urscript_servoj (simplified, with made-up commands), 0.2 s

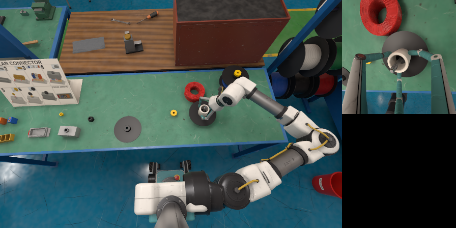R joints 90 73 -89 118 -90 71 2, 462 -218 69, 17 24 -96, -71 -65 -29, 55, tips 0 -30 198, 31 19 200, -30 19 200. Torso joints 305. Base. Camera 94 -12 984, 36 -1 -93, -5 -100 -1
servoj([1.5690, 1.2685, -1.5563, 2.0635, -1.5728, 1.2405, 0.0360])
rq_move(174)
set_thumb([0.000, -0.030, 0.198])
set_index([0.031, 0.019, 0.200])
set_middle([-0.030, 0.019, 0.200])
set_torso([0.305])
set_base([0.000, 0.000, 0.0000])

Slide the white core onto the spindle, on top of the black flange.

servoj([1.5870, 1.2699, -1.5529, 2.0651, -1.5576, 1.2558, 0.0363])
rq_move(172)
set_thumb([0.000, -0.031, 0.197])
set_index([0.032, 0.020, 0.199])
set_middle([-0.031, 0.020, 0.199])
